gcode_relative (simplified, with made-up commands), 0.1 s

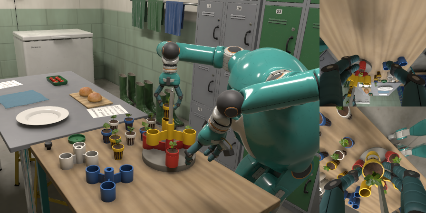R 412 -66 216, 0 0 -100, -96 27 0, 43, tips 0 -31 145, 12 29 146, -12 30 147. L 379 365 201, 18 -40 -90, 91 42 0, 61, tips 0 40 146, 12 -39 147, -12 -39 147. Base. Camera 616 1172 675, -13 -93 -35, -99 12 3

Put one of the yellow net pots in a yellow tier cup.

T1 G91 G1 X-0.5 Y-0.3 Z-11.7 A0.0 B0.0 C0.0 S28.6
T2 G91 G1 X0.0 Y0.0 Z0.0 A0.0 B0.0 C0.0 S62.1
